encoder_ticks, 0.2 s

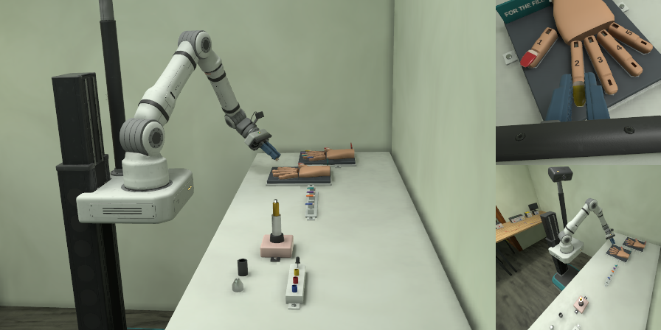R joints -65 43 106 111 -58 -38, 441 408 80, 72 -31 -62, -40 -92 0, 13. Torso joints 494. Base. Camera 661 -1678 581, -15 96 -25, 99 14 -4
1306,2532,3252,3314,1394,1613,13,494,0,0,2048

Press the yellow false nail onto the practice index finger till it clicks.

1305,2534,3249,3315,1394,1613,0,494,0,0,2048
